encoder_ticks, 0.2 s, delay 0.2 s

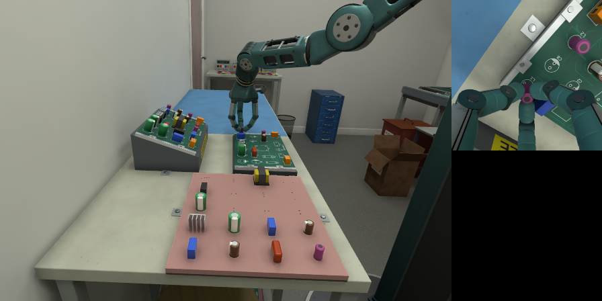R joints 62 40 42 -33 -55 -124, 297 -508 826, 0 0 -100, 27 96 0, 9, tips 0 -12 152, 11 6 152, -12 7 152. Torso joints 735. Base. Camera 696 234 1100, -38 -83 -40, -91 41 3
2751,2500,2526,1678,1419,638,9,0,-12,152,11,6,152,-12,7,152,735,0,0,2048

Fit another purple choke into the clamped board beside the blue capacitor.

2758,2500,2515,1692,1437,638,0,0,-4,149,1,1,146,-2,1,147,735,0,0,2048
